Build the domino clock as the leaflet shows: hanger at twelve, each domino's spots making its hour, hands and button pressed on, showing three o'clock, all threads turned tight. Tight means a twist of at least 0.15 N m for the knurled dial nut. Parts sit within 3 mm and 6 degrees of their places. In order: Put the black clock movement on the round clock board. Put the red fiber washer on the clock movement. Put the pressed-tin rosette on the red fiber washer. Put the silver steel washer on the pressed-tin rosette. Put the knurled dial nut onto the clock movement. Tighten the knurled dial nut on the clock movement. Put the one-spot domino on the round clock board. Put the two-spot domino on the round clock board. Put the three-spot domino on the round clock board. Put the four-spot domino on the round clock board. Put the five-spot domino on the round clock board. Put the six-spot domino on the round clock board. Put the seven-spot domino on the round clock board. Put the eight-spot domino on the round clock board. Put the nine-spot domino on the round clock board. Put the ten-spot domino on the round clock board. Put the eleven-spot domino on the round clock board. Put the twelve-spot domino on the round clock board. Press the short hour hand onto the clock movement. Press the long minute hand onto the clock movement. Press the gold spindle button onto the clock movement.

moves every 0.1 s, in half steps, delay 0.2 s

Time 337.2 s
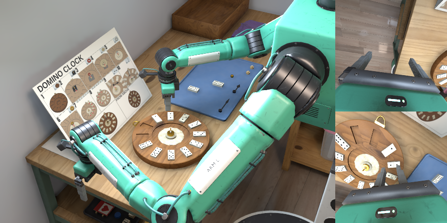C539 R495765583500600500493500600031e584714613 L438761475500600500549500587110e503710407

R560500611499536498500
R560504614502536499500
R557514610502534499503
R556526604500534500500
R548536588500528500500
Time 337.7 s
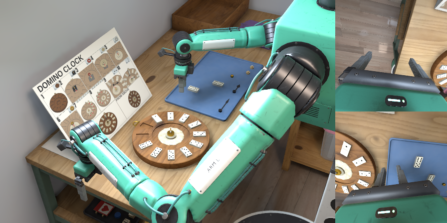C539 R511766613500600500526500596031e603711626 L439761475500600500549500587110e503710407

R536542569500522500500
R524540546500514500500
R515534524502508499500
R507522507
R503510501
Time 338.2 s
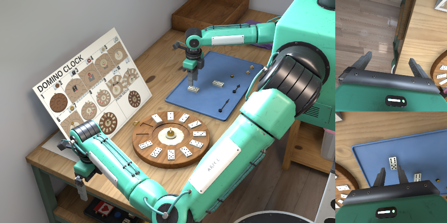C539 R522775635500600499548501588034e614711629 L439761475500600500549500587110e503710407

R502502499501500502500
hold
hold
R500496500
hold
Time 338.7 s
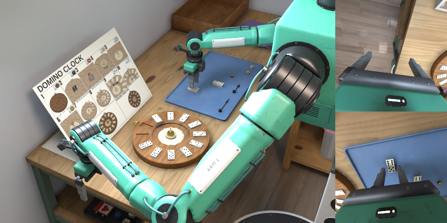C539 R522779635500600500549500587034e615711629 L439761475500600500549500587110e503710408

hold
hold
R501498497
hold
hold
hold
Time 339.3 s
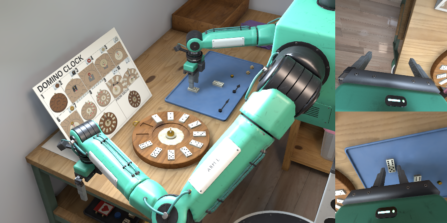C539 R522778635500600500549500587034e615711629 L439761475500600500549500587110e503710408

R502502499
R502508499
R502518499
R503526501
R503522498
R502512499
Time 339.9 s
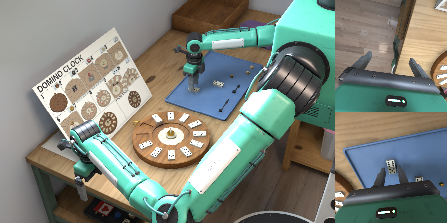C539 R522781635500600500549500587034e614712628 L439761475500600500549500587110e503710408

R502506499
R502502499500500500481
hold
hold
hold
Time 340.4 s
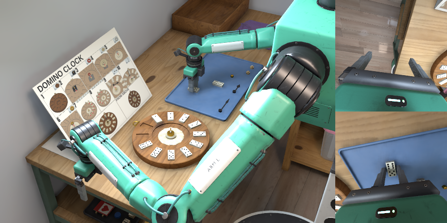C539 R522784635500600500549500587023e614713627 L439761475500600500549500587110e503710408

hold
R502488499
R502472499
R500444496e500482519
R495422489500498500500
R483420473500494500500
R471436450500490500500
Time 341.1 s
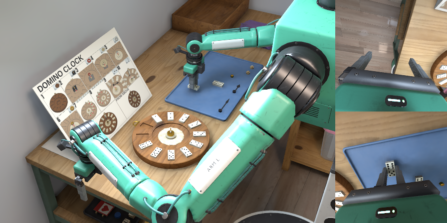C539 R522778635500600500549500587023e615711629 L439761475500600500549500587110e503710407

R453462425500486500500
R443486409499484498500
R432496396499482498500
R432498392500480500500
R431496390499478503500
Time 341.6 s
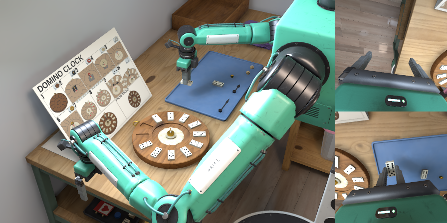C539 R512765620500600500540500592023e605711627 L439761475500600500549500587110e503710407

R431498390499480503500
R431498390501480502500
R430498388500478500500e411492438
R431498390500478500500
R432500392498480501500
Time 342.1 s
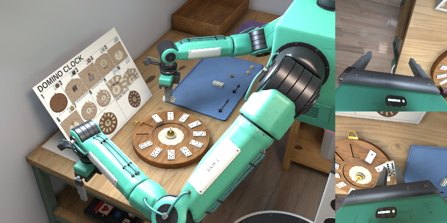C539 R493765591500600500523500597023e584714613 L439761475500600500549500587110e503710407

R433508393499482503500
R441516405499482503500
R452526424501486502500
R465534444500490500500
R483532468498494501500
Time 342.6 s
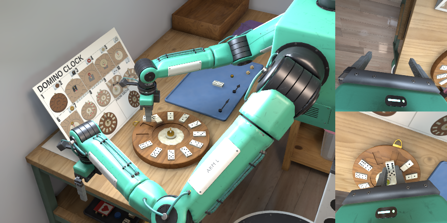C539 R475767563500600500504500600023e563711594 L438761475500600500549500587110e503710407

R494526487499496503500
R501514497
R503506501
hold
hold
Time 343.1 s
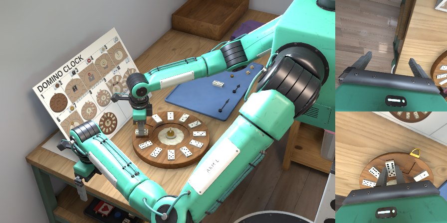C539 R469775555500600500499500600023e558710584 L439761475500600500549500587110e503710407

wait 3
R504496502
hold
R504498502
hold
hold
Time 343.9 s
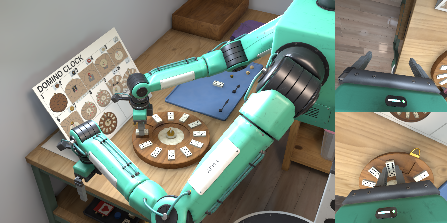C539 R469775555500600500499500600023e558710584 L438761475500600500549500587110e503710407

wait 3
R503502501
R502506499
R503510498
R504508500
R503506501
hold
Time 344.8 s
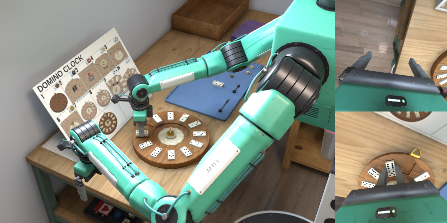C539 R469777555500600500499500600023e558710584 L438761475500600500549500587110e503710407

R503502501
R503502501
R503504501
R503504501
R503504501
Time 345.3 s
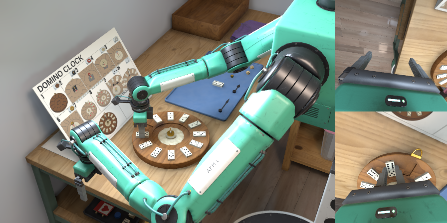C539 R469778555500600500499500600023e558711583 L438761475500600500549500587110e503710407

hold
hold
R503498501500500500510
R503498501500500500508
hold
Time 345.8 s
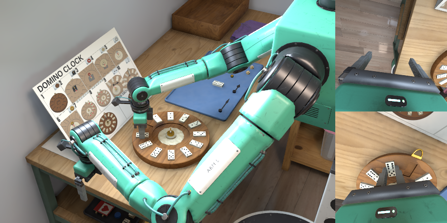C539 R469779555500600500499500600023e558711583 L439761475500600500549500587110e503710407

hold
R503492501
R503480501
R504460502
R506436506e497484525
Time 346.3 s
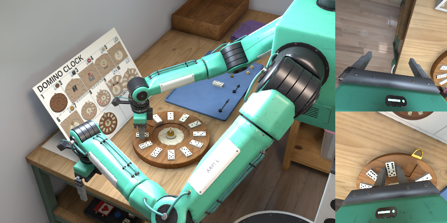C539 R469779555500600500499500600031e558711583 L438761475500600500549500587110e503710407

R518434517500504500500
R533450534500506500500
R551476555499508498500
R567492573499512498500
R580498587500516500500
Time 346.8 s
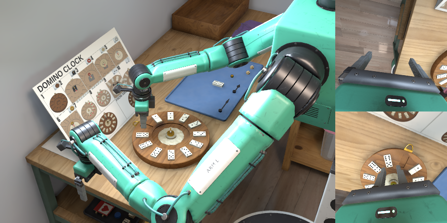C539 R473766558500600500501500600031e561709591 L438761475500600500549500587110e503710408

R587498594500516500500
R588500596500516500500
R589500597499516498500e587502571
R586500595499516498500
R586500595500516500500
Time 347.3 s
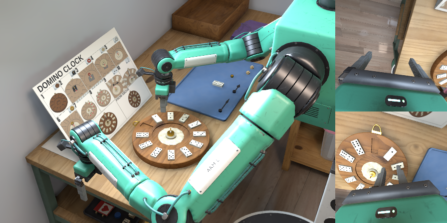C539 R493765581499600500514500599031e582715610 L439761475500600500549500587110e503710407

R588500596500516500500
R588498596499516498500
R586498595499516498500
R586500595502516499500
R587502597502516499500
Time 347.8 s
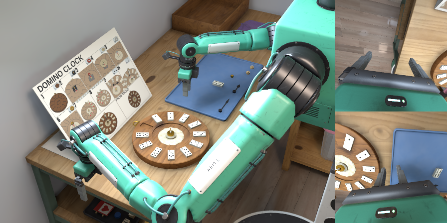C539 R515765606500600500529501596031e607713625 L439761475500600500549500587110e503710407

R586504595500516500500
R585512593500514500503e582462533
R582526590500514500500
R571536576500514500500
R555542558500510500500
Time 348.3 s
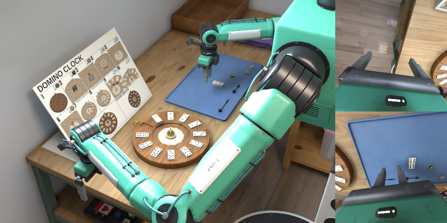C539 R538766631500600500542500591032e631705635 L439761475500600500549500587110e503710408

R535540537500506500500
R518532517
R508520505
R503510501
hold
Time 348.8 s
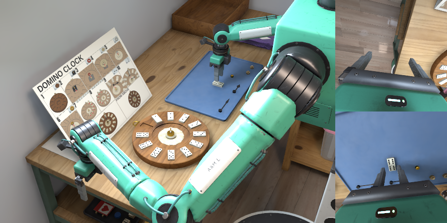C539 R550777645500600499549501587034e642702636 L439761475500600500549500587110e503710408

hold
R501498497
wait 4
R501498497
hold
hold
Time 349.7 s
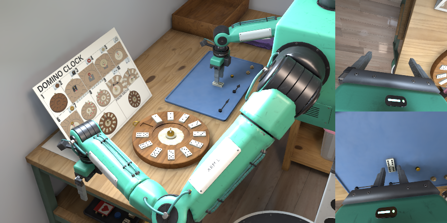C539 R551778645500600500549500587034e642702636 L439761475500600500549500587110e503710408

hold
R500502500
R500508500500502500500
R502518499
R502526499
R502522499
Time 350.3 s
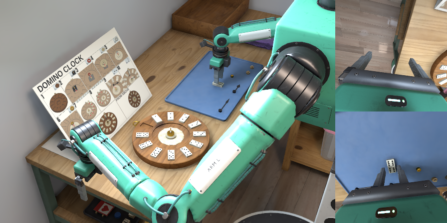C539 R550780645500600500550500587034e641703636 L439761475500600500549500587110e503710408

R502512499
R502504499
R502502499500500500481
hold
hold
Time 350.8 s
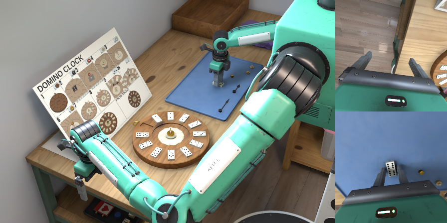C539 R550784645500600500550500587034e640705634 L439761475500600500549500587110e503710408

hold
R502496499
R502486499
R502472499
R498446497
R492422491
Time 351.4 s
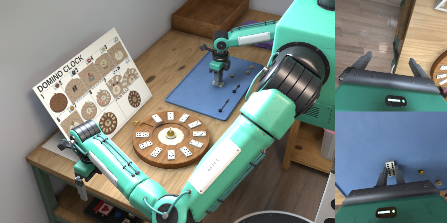C539 R550783645500600500550500587023e640705634 L439761475500600500549500587110e503710408

R478422476
R462436458
R440462438
R423486423
R414496412
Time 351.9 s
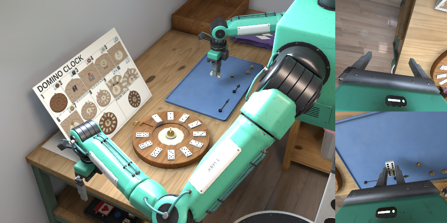C539 R545767640500600500550500587023e639701637 L439761475500600500549500587110e503710408

R412498409
R408498406
R409498408
R412498409e398518453
R409498408
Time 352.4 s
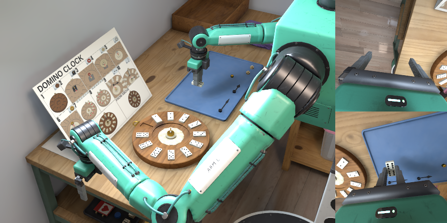C539 R523765618500600499550500587023e616712629 L439761475500600500549500587110e503710408

R409498408
R412498409
R409498408
R410500410501500502500
R415506414
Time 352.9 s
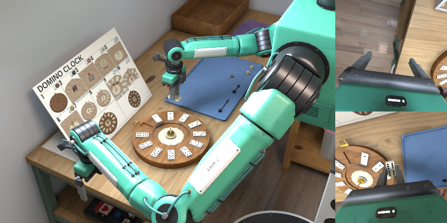C539 R498765594501600499550500587023e589716614 L438761475500600500549500587110e503710408

R421516420
R439528437
R456534452
R477532474
R492526491
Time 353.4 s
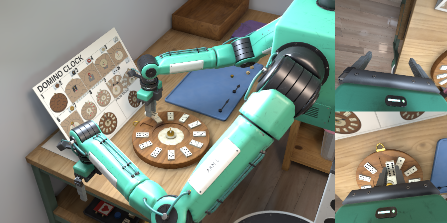C539 R476769572501600500549500587023e567713595 L438761475500600500549500587110e503710407

R500516500
hold
R503500501
hold
R503498501
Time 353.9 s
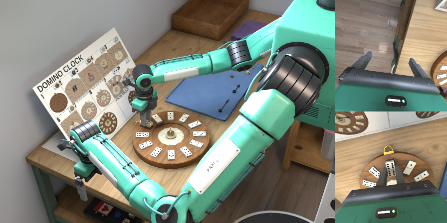C539 R473775569500600500550500587023e564713590 L439761475500600500549500587110e503710407

hold
hold
hold
hold
R504498502
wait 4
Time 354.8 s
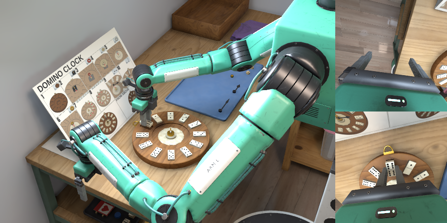C539 R473775569500600500550500587023e564713590 L438761475500600500549500587110e503710407

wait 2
R503502501500498500500
R503506501
R502508499500498500500
R502508499
R503506501
hold
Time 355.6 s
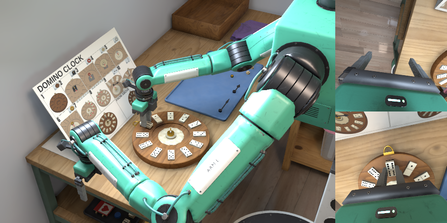C539 R473777569500600500548500588023e564713590 L438761475500600500549500587110e503710407

R504502502
R503502501
R503506501
R502506499
hold
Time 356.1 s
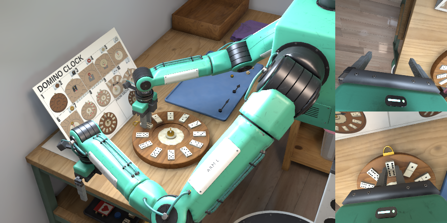C539 R473778569500600500548500588023e564713589 L438761475500600500549500587110e503710407

hold
R503498501
hold
R503498501500500500510
R503498501500500500508
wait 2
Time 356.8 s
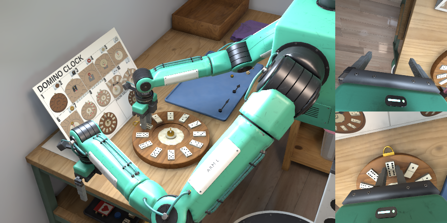C539 R473779569500600500548500588033e564714589 L438761475500600500549500587110e503710407

R503496501
R503486501e495492508
R504472502
R508448505500502500500
R513432506500506500500
R531442519500514500500
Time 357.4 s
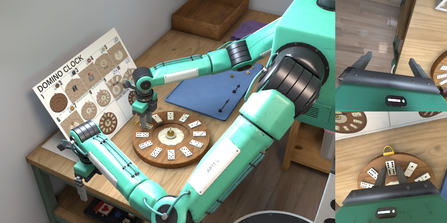C539 R473777569500600500548500588031e564713590 L438761475500600500549500587110e503710407

R552464534500524500500
R580486552500536500500
R597496564500544500500
R609500573499550498500e603532551
R613500575499554498500e609528550
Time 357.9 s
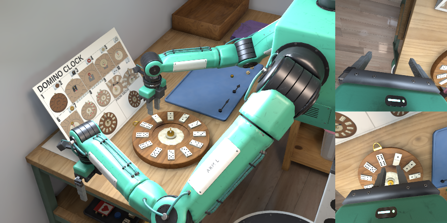C539 R483765575500600500563500578031e574716599 L438761475500600500549499587110e503710407

R616500576500556500500e612524543
R613502575500556500497
R614500577499554498500
R616500576499554498500
R616500576500554500500
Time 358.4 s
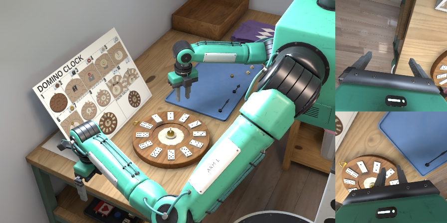C539 R512765594499600500592501540031e603724611 L439761475500600500549500587110e503710407

R613502575502554499500
R613504575501554497500
R611508572499554498500e608482510
R608518571500552500500
R601530567502548499500
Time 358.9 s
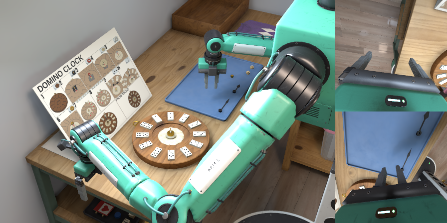C539 R542765614500600500600500491028e635724616 L439761475500600500549500587110e503710408

R581540553499538498500
R559544538500528500500
R534538521502516499500
R517528508502506499500
R506516501
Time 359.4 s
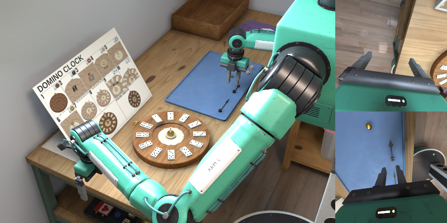C539 R565774630499600499589500454028e657720614 L439761475500600500549500587110e503710408

R502506499
R502500499500500500500
hold
hold
hold
hold
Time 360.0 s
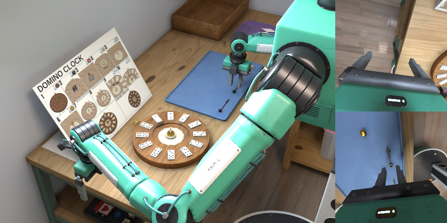C539 R567778631500600500587500451028e659720613 L439761475500600500549500587110e503710408

hold
R499500498
hold
hold
R502498499
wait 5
R502504499
R502510499500502500500
R502522499
R502532499
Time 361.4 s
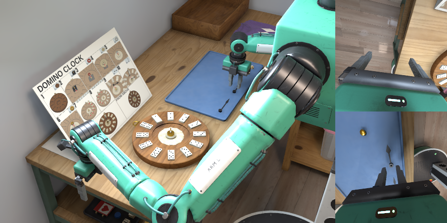C539 R567779631500600500587500451028e659720613 L439761475500600500549500587110e503710408

R502528499
R502516499
R502506499
R502502499500500500479
hold
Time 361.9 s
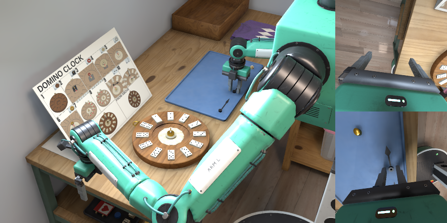C539 R567785631500600500587500450028e658722611 L439761475500600500549500587110e503710408

hold
hold
R502496499
R502488499
R502472499
R498446497
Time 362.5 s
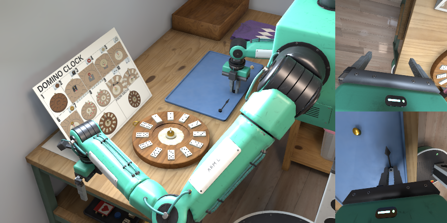C539 R567785631500600500587500450014e658722611 L439761475500600500549500587110e503710408

R494424490e497484521
R481416477e482490521
R466426460
R446452440500500500500
R431478423
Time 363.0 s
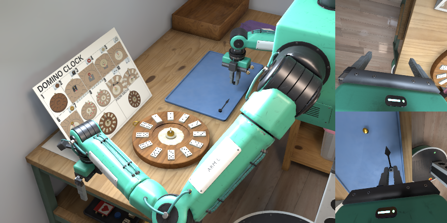C539 R565771629500600500587500450014e657719614 L439761475500600500549500587110e503710408

R422494414
R419496409
R419498409
R418498407e407528461
R418498407
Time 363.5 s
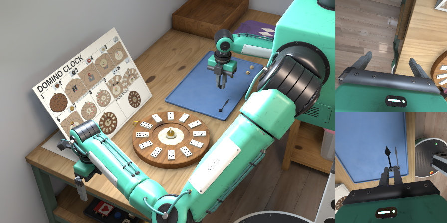C539 R547764609500600500587500450014e638728608 L438761475500600500549500587110e503710408

R419498409
R419498409498498501500
R419498409
R419498409e410502450
R420498411e412496449
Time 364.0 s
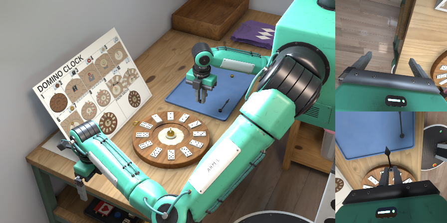C539 R524764585501600500587499451014e614734596 L438761475500600500549500587110e503710408

R424498416e417492446
R430500421e424488446
R444504436e440488457
R461506453
R480510475
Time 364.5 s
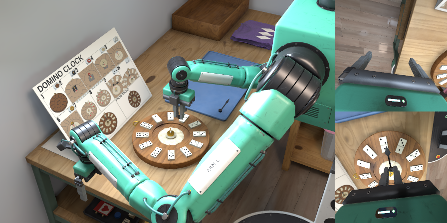C539 R503765562501600500587499451014e591733582 L438761475500600500549500587110e503710408

R493512488
hold
R503502501
hold
hold
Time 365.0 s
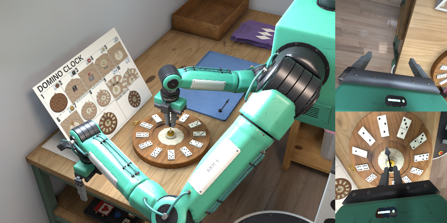C539 R497767555500600500587500451014e586732577 L439761475500600500549500587110e503710408

hold
hold
hold
R504498502
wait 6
R503500501
R501504502
R500508500500502500500
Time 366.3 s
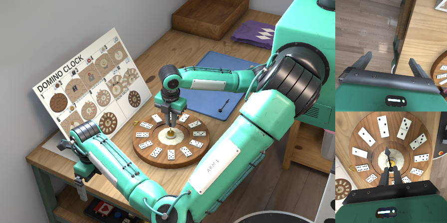C539 R497767555500600500587500451014e586732577 L438761475500600500549500587110e503710408

R500510500
R503510501
R503510501
R503510501
R503510501
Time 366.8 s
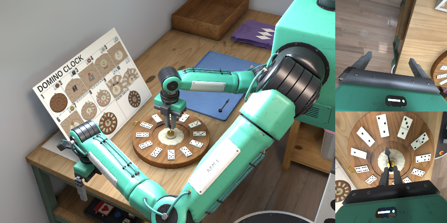C539 R497770555500600500587500450014e586733577 L438761475500600500549500587110e503710408

R503510501
R503508501
R503504501
R503502501
R501502502
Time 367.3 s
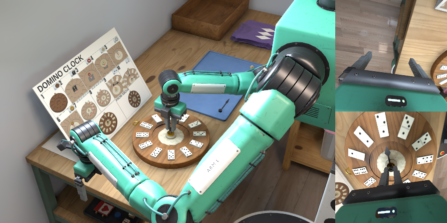C539 R497773555500600500587499450014e587733576 L438761475500600500549500587110e503710408

R501504502
R503504501
R503504501
R503502501
hold
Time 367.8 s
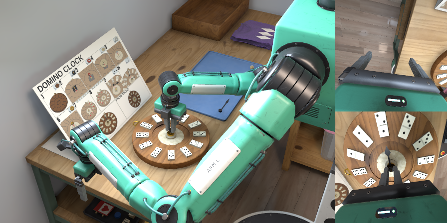C539 R497774555500600500587500450014e587733576 L438761475500600500549500587110e503710408

hold
R503504501
R503510501
R503512501
R503512501
